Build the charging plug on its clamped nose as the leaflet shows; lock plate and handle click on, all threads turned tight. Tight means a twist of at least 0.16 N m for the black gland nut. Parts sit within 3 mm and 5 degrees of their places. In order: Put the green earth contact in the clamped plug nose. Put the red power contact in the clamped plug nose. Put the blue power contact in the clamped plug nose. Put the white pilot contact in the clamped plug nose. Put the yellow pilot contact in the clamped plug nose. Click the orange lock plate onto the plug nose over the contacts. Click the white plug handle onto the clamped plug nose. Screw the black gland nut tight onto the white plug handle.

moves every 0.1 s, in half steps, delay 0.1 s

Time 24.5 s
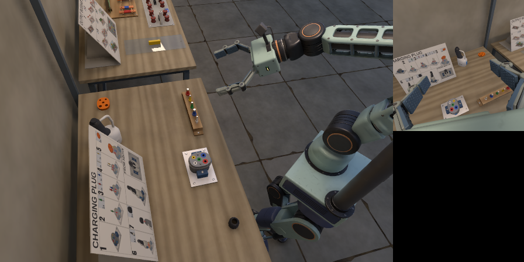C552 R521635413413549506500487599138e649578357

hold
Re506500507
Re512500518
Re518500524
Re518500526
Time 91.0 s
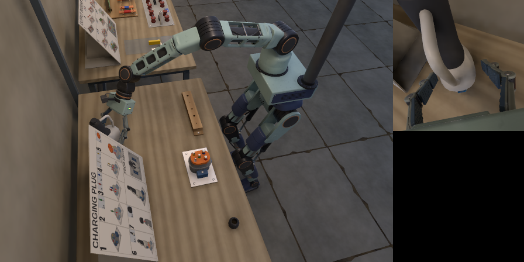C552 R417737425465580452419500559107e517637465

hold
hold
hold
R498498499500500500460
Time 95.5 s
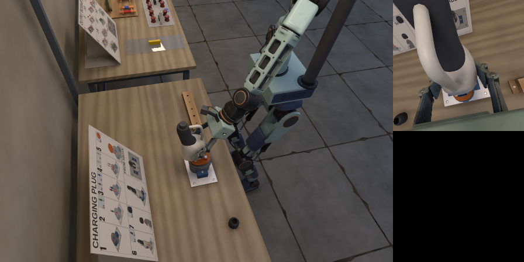C552 R506711395442580486477501597073e588590447

hold
R522502498502500501500
R542508497
R540518496502500501500
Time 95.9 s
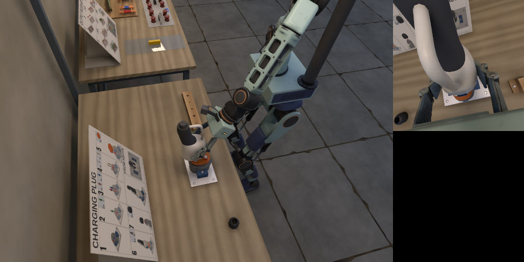C552 R507711395442580485476501597073e589590447

R522528498504500500500
R505530498506500496500
R500526496507500494500
R497522497506500496500
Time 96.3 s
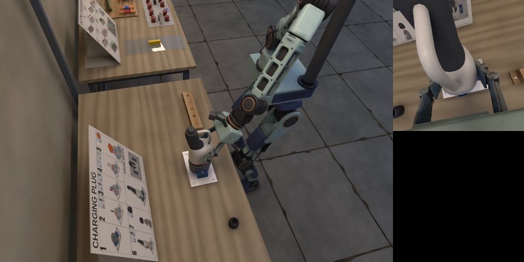C552 R514717394443581488476498597073e592592443

R498518495506500496500
R501512498
R500510500
R501506503
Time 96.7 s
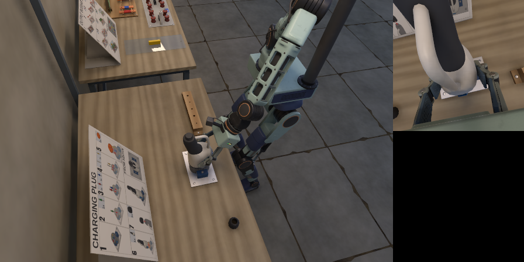C552 R513721393445583492477494597073e587594442

R504502506
R503500508
R504500506499500502500
R504502506499500504500
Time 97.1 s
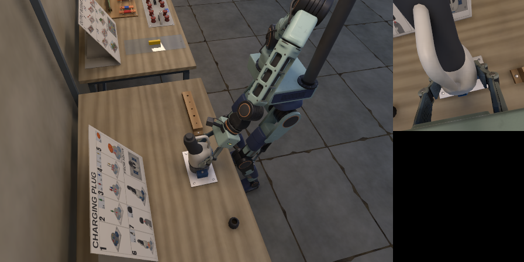C552 R514722394445583491476495597073e588595441

R504504506497500503500
R502506507495502502500
R502506505495502502500
R501504503497500503500
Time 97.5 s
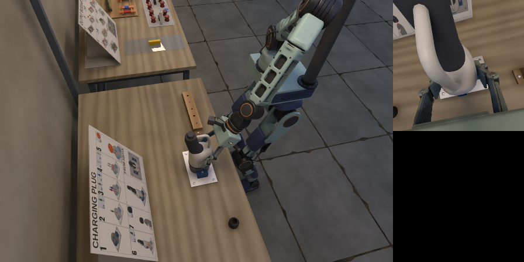C552 R514723394443581487476498597073e593596439

R500502500499500504500
hold
hold
hold
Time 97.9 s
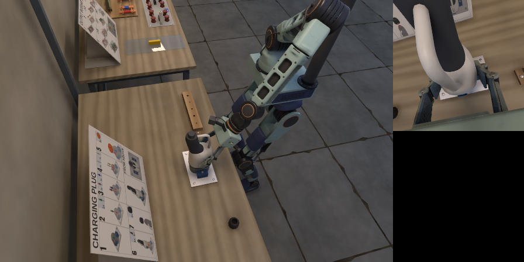C552 R514724394442580486476500597073e598598437

R500506500
R500516500
R500520500
R499520502
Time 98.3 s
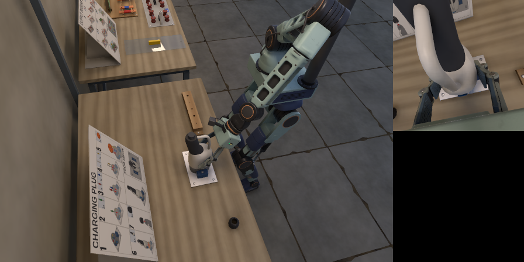C552 R514725394442580485476500597073e599600435

R499528502
R501534503
R501536503
R499534502
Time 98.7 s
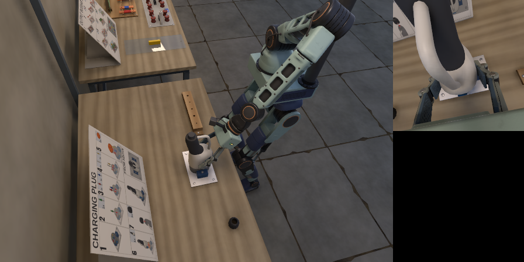C552 R514726394441579485476501597073e602602433

hold
hold
R499518502
R497508501
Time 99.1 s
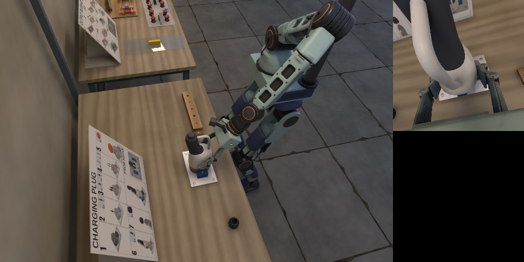C552 R514726394441579485476501597073e602603433

R497502501
R497496501
R498494499
R498492499
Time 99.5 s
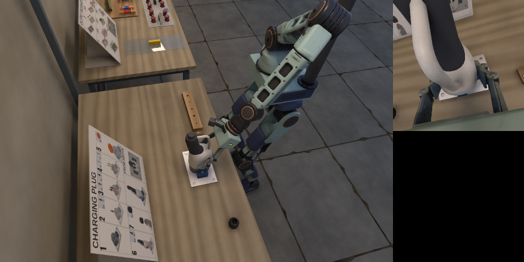C552 R514726394442580485476501597073e600601434

hold
hold
R498492499502500501527
hold
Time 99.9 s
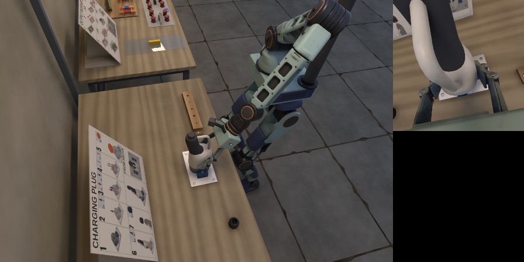C552 R514726394442580485476501597073e599601435

hold
hold
hold
hold
